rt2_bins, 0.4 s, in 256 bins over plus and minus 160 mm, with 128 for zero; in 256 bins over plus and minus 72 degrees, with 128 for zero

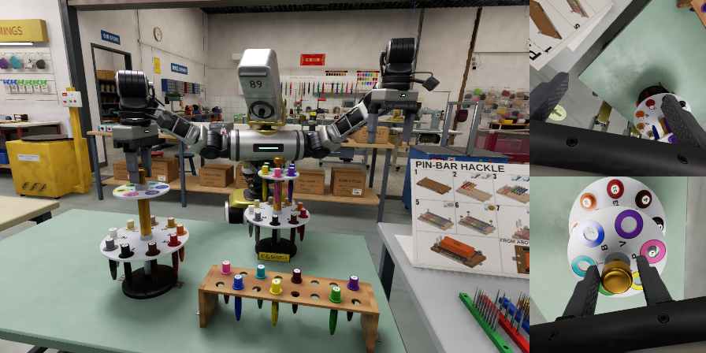R 481 -370 298, 0 0 -100, 96 -28 0, 44. L 490 260 392, 0 0 -100, 26 -97 0, 110. Base. Camera 1176 -169 477, -96 14 -26, 14 99 2

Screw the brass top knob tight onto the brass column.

0 127 128 128 128 128 204 154 128 128 128 128 128 128 0 128 128 128
